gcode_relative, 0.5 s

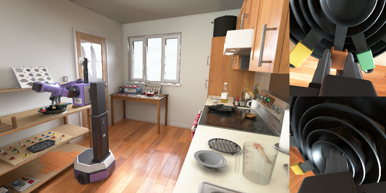R 489 130 89, -27 47 -84, 42 -73 -54, 0. L 375 144 133, 0 0 -100, -8 -100 0, 25. Base. Camera -1265 1535 574, 34 -92 -19, -94 -34 0

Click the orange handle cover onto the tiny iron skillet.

T2 G91 G1 X1.9 Y1.0 Z-1.3 A0.0 B0.0 C0.0 S0.0
